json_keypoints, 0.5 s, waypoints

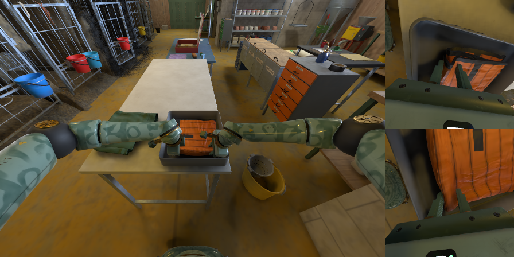R 523 -92 45, 32 23 -92, 94 1 33, 31. L 528 73 48, 32 -5 -95, 95 2 32, 30. Base. Head 0 45. Camera 151 0 567, 71 0 -71, 0 -100 0
{"right": {"points": [485.1, -119.8, 155.1, 499.1, -92.0, 36.5, 547.2, -91.5, 53.2]}, "left": {"points": [489.0, 78.9, 161.7, 551.2, 73.7, 56.2, 503.8, 73.0, 40.2]}, "base": [0.0, 0.0, 0.000], "head": [-0.002, 0.787]}

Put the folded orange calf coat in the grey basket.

{"right": {"points": [478.8, -120.1, 164.7, 493.1, -92.4, 46.1, 540.7, -91.9, 62.7]}, "left": {"points": [482.1, 78.9, 171.2, 544.2, 73.7, 65.6, 497.2, 72.9, 49.7]}, "base": [-0.1, 0.0, 0.000], "head": [-0.002, 0.784]}
